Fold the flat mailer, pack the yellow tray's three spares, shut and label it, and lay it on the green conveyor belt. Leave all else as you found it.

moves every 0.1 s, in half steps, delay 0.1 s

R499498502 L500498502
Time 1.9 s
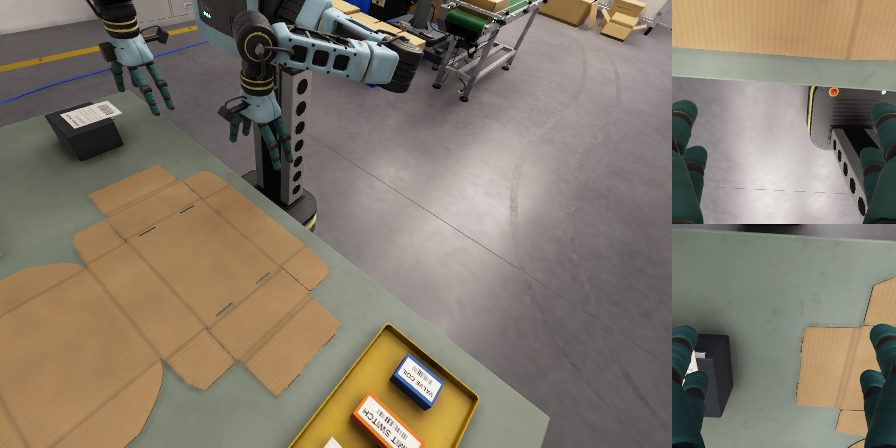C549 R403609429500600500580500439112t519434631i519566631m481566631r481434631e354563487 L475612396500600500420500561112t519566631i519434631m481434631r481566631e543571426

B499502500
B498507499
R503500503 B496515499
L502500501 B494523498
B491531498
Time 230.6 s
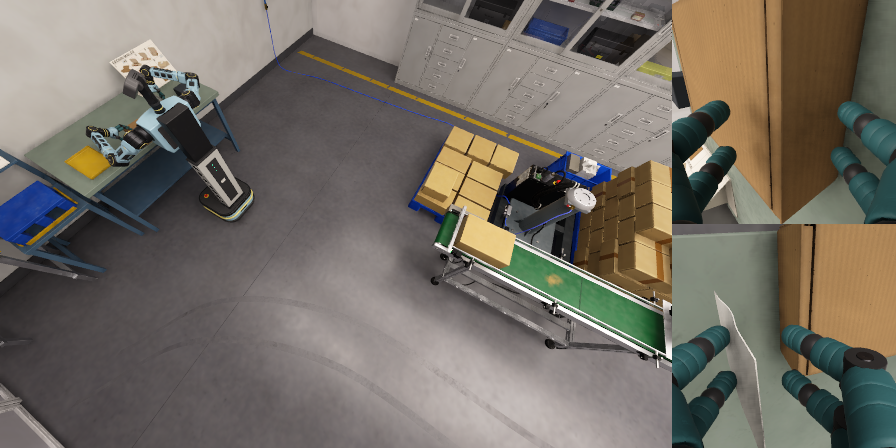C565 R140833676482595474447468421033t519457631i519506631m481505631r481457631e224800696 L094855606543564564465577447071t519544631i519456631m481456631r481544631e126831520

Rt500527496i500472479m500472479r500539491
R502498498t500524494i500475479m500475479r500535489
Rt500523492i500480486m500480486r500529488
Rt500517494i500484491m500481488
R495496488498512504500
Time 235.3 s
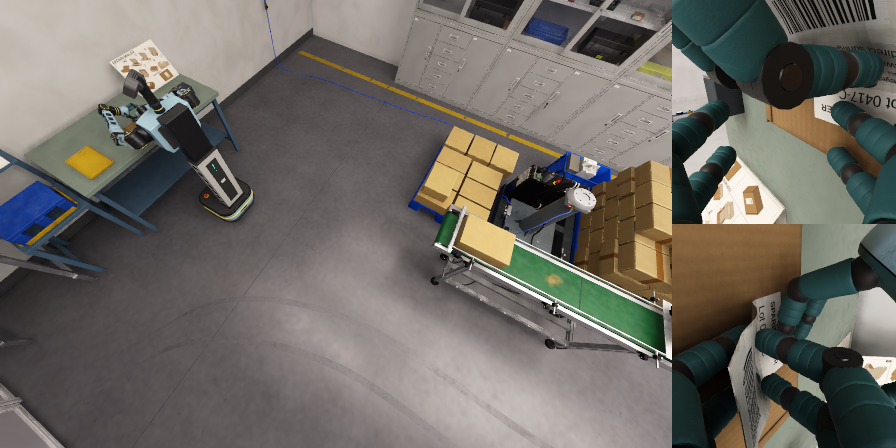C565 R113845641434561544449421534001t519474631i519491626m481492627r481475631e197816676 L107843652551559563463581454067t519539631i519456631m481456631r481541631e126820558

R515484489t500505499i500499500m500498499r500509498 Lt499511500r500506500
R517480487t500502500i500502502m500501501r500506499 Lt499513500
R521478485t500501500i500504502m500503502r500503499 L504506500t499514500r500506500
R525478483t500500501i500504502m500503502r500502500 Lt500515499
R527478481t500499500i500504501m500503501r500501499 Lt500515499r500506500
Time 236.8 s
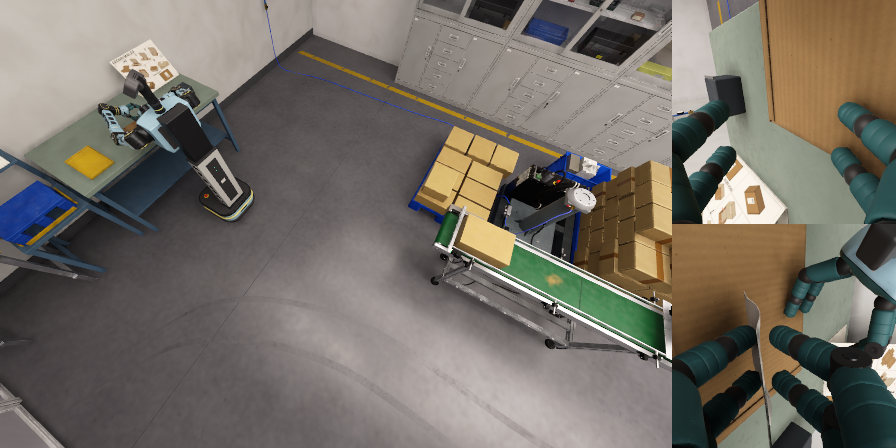C565 R129834630434561543449421534008t519475630i519498630m481498630r481476631e196814675 L107842652551559563463581455072t518544631i519456631m481456631r481544631e126820558

Rm500499500r500501500
Rm500501500 Lt502511499
Rt500499500i500501500m500501501r500498501 Lr500507500
hold
Rm500501501
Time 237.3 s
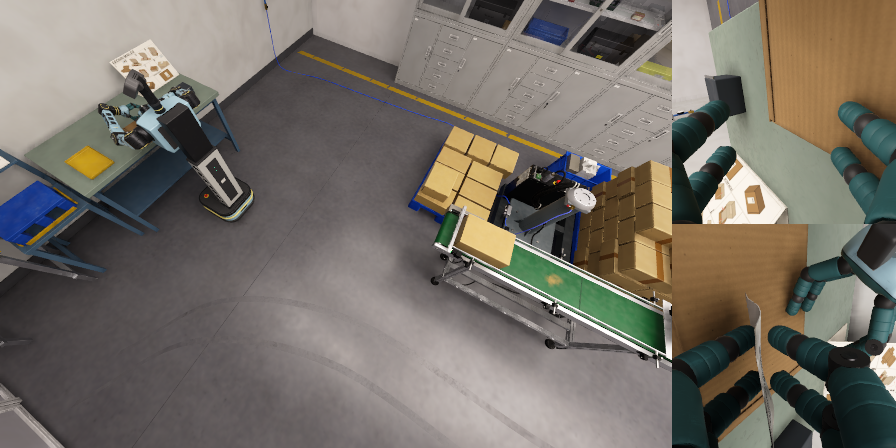C565 R130834630434561544449421534006t519475630i519497630m481498630r481478630e195814675 L107842652551559563463581455072t519544631i519456631m481456631r481544631e126820558

R500500500 Lt501512499
Rm500501500 Lr500508500
Ri500501501
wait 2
L504494494502504506500t500511499
L505478488507508514500
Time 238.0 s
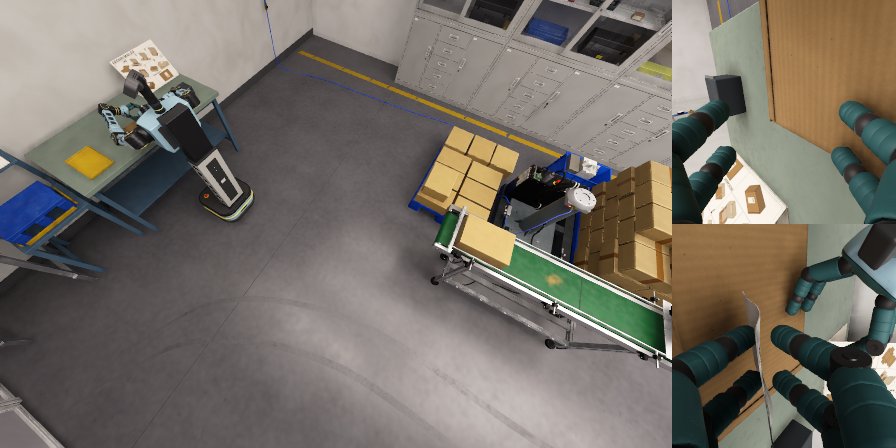C565 R130834630434561544449421534009t519474630i519499631m481499630r481476631e195814675 L107842652551559563463581455072t519544631i519456631m481456631r481544631e126820558

L503464478509510518500e485498473
R498500500 L496458468509510518500t500503500i500503500m500503500r500501500
R485498511502500502500 L484468455507508512500t500485501i500516499m500516499r500483500
R467500524502500504500 L471482441t500472499i500531495m500531495r500466497
R454500532504500506500 L461494432t500467496i500540489m500539489r500456491
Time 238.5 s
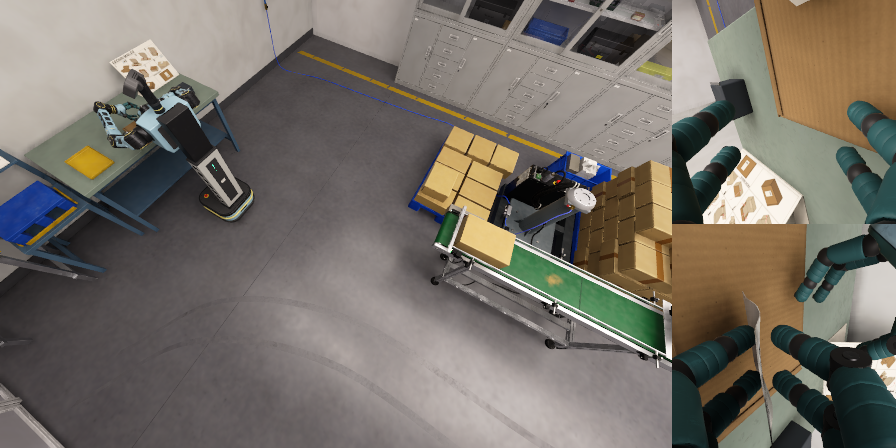C565 R128834631434561544449421534009t519474630i519499631m481499630r481476631e195814675 L106836646548561563451578461066t519545631i519463631m481464631r481543632e124820552

R446500537504500506500 L454498428500500500500t500504500i500487501m500487501r500507500
R446498537504500506500e503488510 L454500426r500521501
R448498537502500506500e502488508 L456500430
R454506532502500506500e502492506 L471498449
R461512528
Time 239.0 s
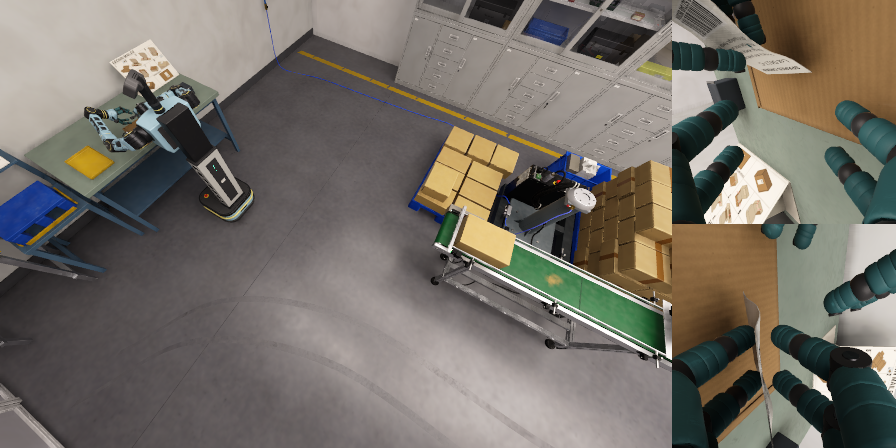C565 R117835639432558546452418532009t519474630i519499631m481499630r481476631e196812677 L096836632548561563451578461067t519543631i519459631m481460631r481541631e121821543

R471520521 L498500492
R481524517
R492526508
R504524500
R512524493
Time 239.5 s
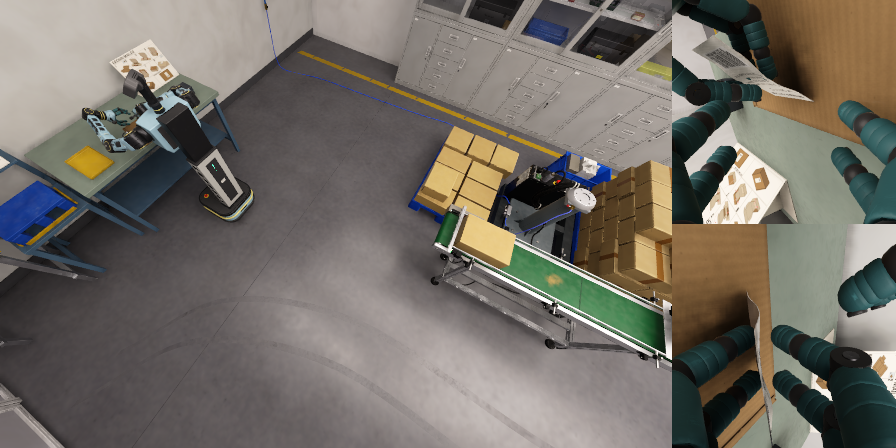C565 R111839643432556546453417532009t519474630i519499631m481499630r481476631e196813677 L095836630548561563451578461072t519544631i519456631m481456631r481544631e121820542

R514522491 L506498502
R514520491 L517500519
R514520491 L530502541
L541504556
L543504562
